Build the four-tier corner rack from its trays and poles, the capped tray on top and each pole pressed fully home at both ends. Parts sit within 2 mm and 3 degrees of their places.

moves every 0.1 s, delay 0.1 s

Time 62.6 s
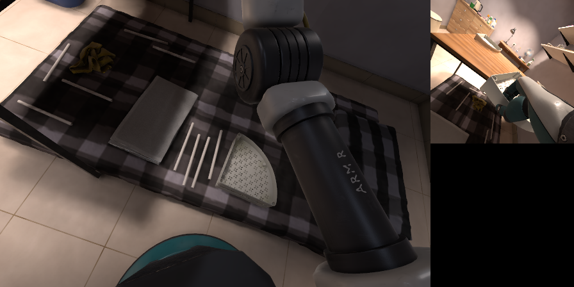C565 R487538374473595515410469532000t516540623i520553626m504550624r487548621l473549609e525548300 E480538

B494497573
B494497567
B495497562
B495498555
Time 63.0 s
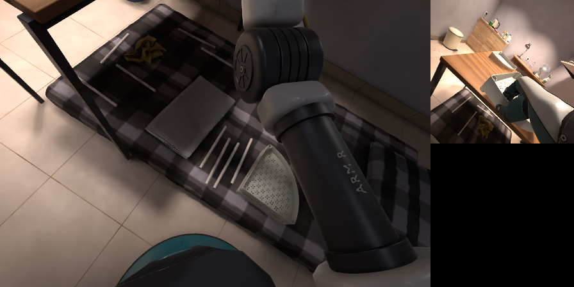C565 R487538374473595515410469532000t516540623i520553626m504550624r487548621l473549609e526548300 E480538

B496498549
B496498540
B497499533
B498499525
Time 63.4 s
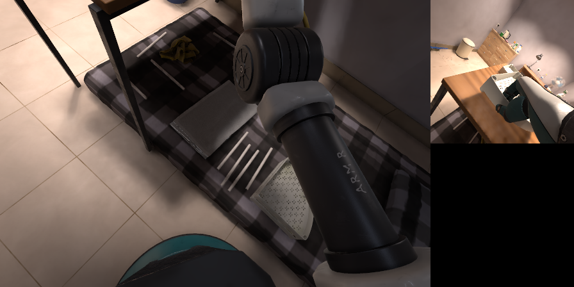C565 R487538374473595515410469532000t516540623i520553626m504550624r487548621l473549609e527548300 E480538

B499499516
B500500508
hold
hold
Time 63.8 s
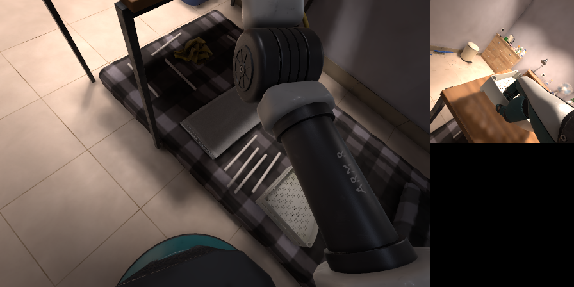C565 R487538374473595515410469532000t516540623i520553626m504550624r487548621l473549609e528548300 E480538

hold
E500499
E505487
E516460
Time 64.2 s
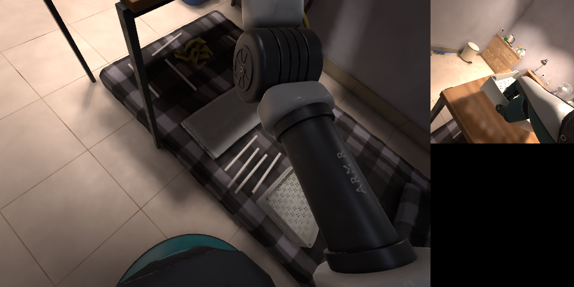C565 R488538374473595515410469532000t516540623i520553626m504550624r487548621l473549609e529548300 E480538

E529426
E541394
E549374
E550370
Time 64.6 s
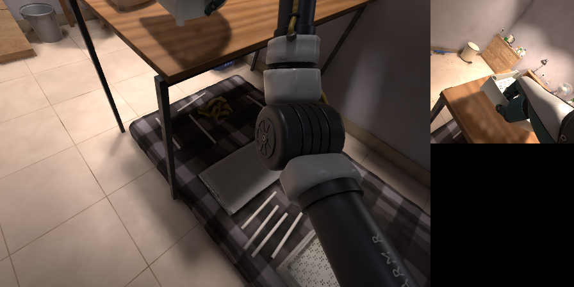C546 R507545369475595519415469543000t516540623i520553626m504550624r487548621l473549609e538555289 E489516

E545384
E534412
E521447
hold
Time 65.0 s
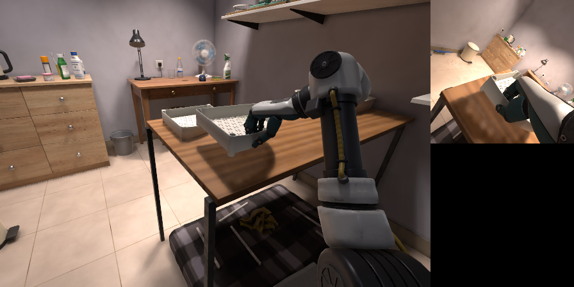C522 R528554363478595522422469554000t516540623i520553626m504550624r487548621l473549609e547564280 E498492

hold
hold
hold
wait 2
R502489496502500500500
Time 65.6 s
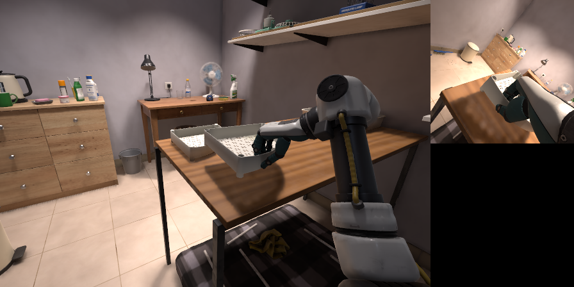C520 R529555362478595522423469555000t516540623i520553626m504550624r487548621l473549609e548565279 E499490

R507479493503499501500
R516470493505500503500
R520474497505502505500
R510498502501502502500
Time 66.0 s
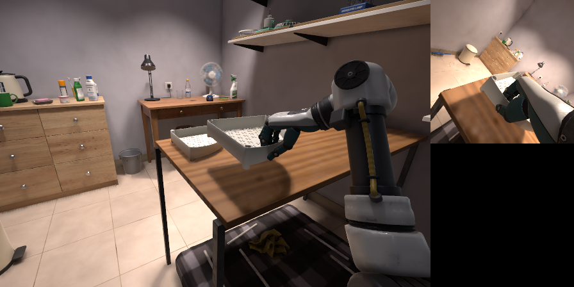C520 R535546361475593527424464554000t516540623i520553626m504550624r487548621l473549609e553561279 E499490

R495526505497501498500
R487541504496500496500
R490538501498500497500t503529485
R495531498500499498500
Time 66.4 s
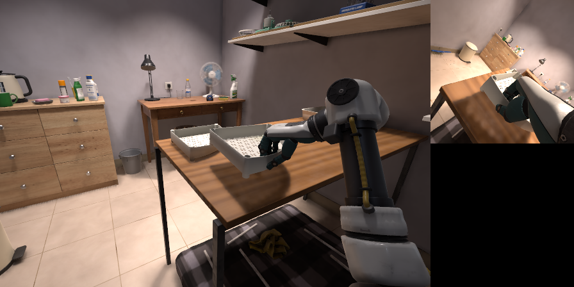C520 R533559363478595523423469556000t517540623i520553626m504550624r487548621l473549609e550569279 E499490

R498529497t502530485
R499524498t501530484
R499517499t500530484
R499510499
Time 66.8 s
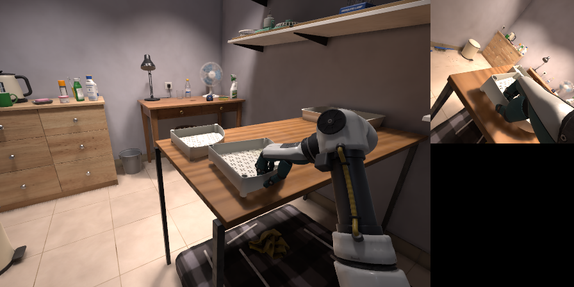C520 R532570362478595522423469556000t517540623i520553626m504550624r487548621l473549609e550577277 E499490

R499507499
hold
hold
hold
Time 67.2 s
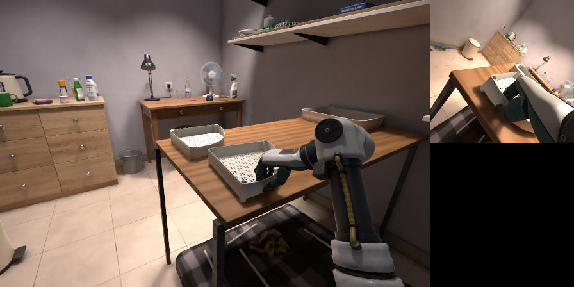C520 R532573363478595523423469556000t517540623i520553626m504550624r487548621l473549609e550579277 E499490

R499499498
R499500498
hold
R500500499500500500500
hold
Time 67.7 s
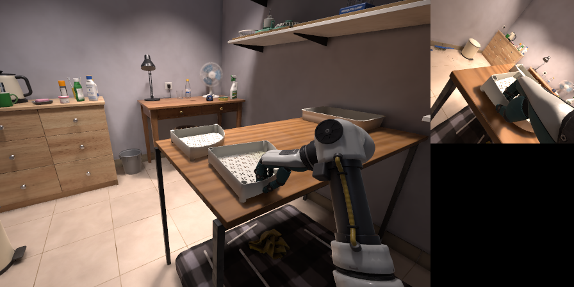C520 R532573363478595523423469555000t517541623i520553626m504550624r487548621l473549609e550579277 E499490

hold
R499500499t502523489i499482492m500496497
Rt501508497i500494498m500498499r500499500l500499500
Rt499499500i498501500m500501500r500501500l500501500
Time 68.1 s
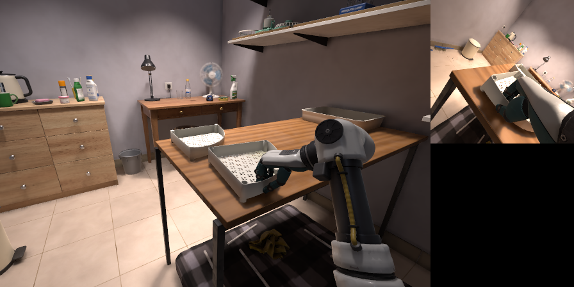C520 R532573363478595523423469556000t519540624i525553626m504550623r487548621l474549609e550579277 E499490

Rt497498500i496503500m500504501r500504500l500503500
Rt498496500i498505500m500506501r500505500l501503500
Rt498483500i500517499m500518501r499522501l501525499
Rt498479500i500523500m500515500r500519501l499522500
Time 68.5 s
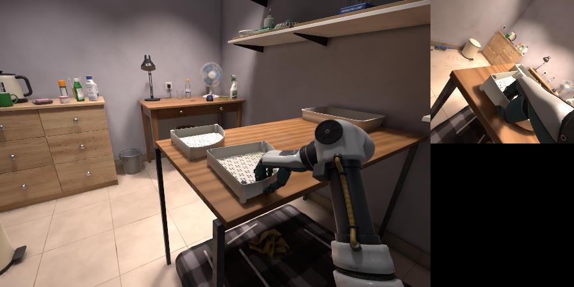C520 R532573363478595522423469556006t517536624i520558626m504555624r487553621l474553609e550580277 E499490

Rt499486500i500514499m500514500r501512500l500514500
Ri500504500m500508501r501508500l499507500
hold
Rt500500501i501499500r500504500
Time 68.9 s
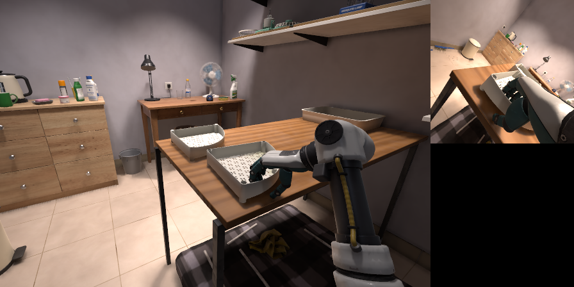C520 R532573363478595523423469556040t515519624i520575626m504573625r488572622l473575610e550580277 E499490

hold
hold
Rt500501500
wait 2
R499496499
R499487498
R500476498
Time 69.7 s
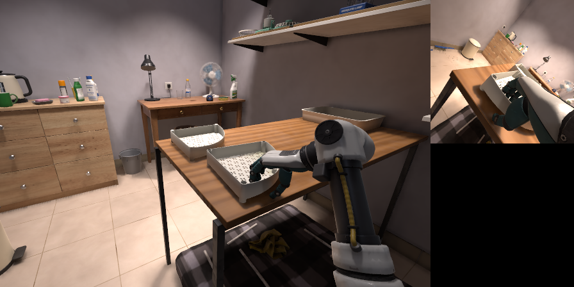C520 R532573363478595523423469556040t515519625i521575625m504574625r488575622l472576609e550578277 E499490

R500465498
R500460498
R500463497
R500471497
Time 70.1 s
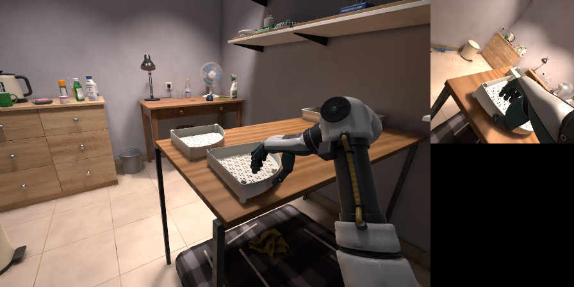C520 R533559362478595523423469555040t515519625i521575625m504574625r488575622l472576609e550568279 E499490

R500484498
R499493499
hold
R499498499
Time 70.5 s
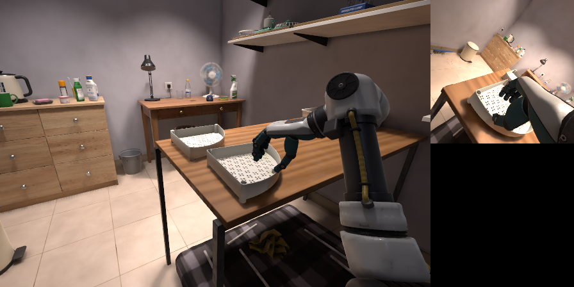C520 R533554362478595522423469556040t515519625i521575625m504574625r488575622l472576609e550564279 E499490

hold
B501502496
B502505489
B503510480
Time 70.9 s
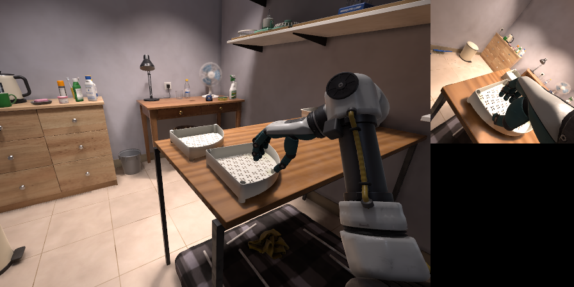C520 R533554362478595523423469556040t515519625i521575625m504574625r488575622l472576609e550564280 E499490

B504514471
B506517463
B507520456
B509524448
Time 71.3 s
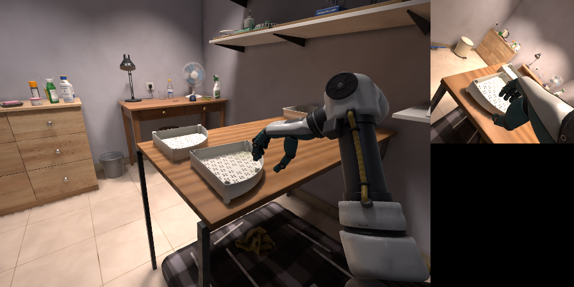C520 R533554362478595523423469555040t515519625i521575625m504574625r488575622l472576609e550564280 E499490

B510527441
B511530435
B512532430
B513534425
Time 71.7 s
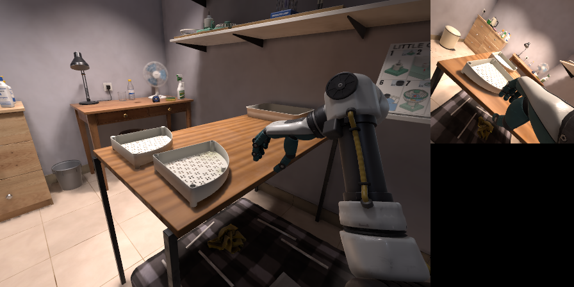C520 R533554362478595523423469556040t515519625i521575625m504574625r488575622l472576609e550564280 E499490

B514536421
B514538418
B515539416
B515539415
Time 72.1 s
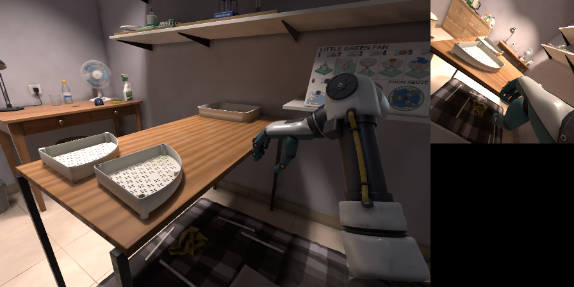C520 R533554362478595523423469555040t515519625i521575625m504574625r488575622l472576609e550564280 E499490

B515539414
B515539415
B515538416
B515537418
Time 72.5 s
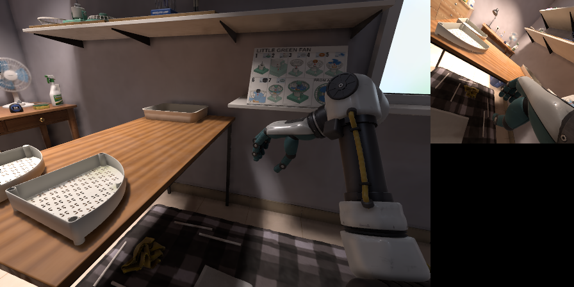C520 R533554362478595523423469556040t515519625i521575625m504574625r488575622l472576609e550564280 E499490

B514536421
B513535424
B512532429
B511530434
